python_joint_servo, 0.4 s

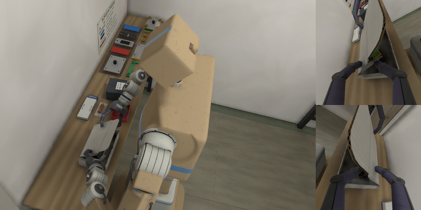R joints 22 48 -68 119 -18 -22 93, 299 -67 118, 34 75 -58, 86 0 51, 27, tips 0 -21 146, 0 22 147. L joints 9 48 -48 120 -29 -19 89, 300 97 118, 34 -74 -58, -86 0 -51, 28, tips 0 22 146, 0 -22 147. Torso joints 644. Base. Camera 18 675 1242, 4 -65 -76, -97 -21 13
right.servo_j([0.390, 0.835, -1.186, 2.084, -0.309, -0.382, 1.624])
right.gripper.move(0.027)
right.move_thumb(0.000, -0.021, 0.146)
right.move_index(0.000, 0.022, 0.147)
left.servo_j([0.151, 0.838, -0.831, 2.091, -0.504, -0.323, 1.561])
left.gripper.move(0.028)
left.move_thumb(0.000, 0.022, 0.146)
left.move_index(0.000, -0.022, 0.147)
torso.move(0.644)
base.move(0.000, 0.000, 0.000)

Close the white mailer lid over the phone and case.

right.servo_j([0.356, 0.835, -1.191, 2.076, -0.259, -0.377, 1.563])
right.gripper.move(0.002)
right.move_thumb(0.000, -0.012, 0.143)
right.move_index(0.000, 0.010, 0.143)
left.servo_j([0.144, 0.969, -0.776, 2.117, -0.544, -0.209, 1.687])
left.gripper.move(0.068)
left.move_thumb(0.000, 0.047, 0.145)
left.move_index(0.000, -0.041, 0.146)
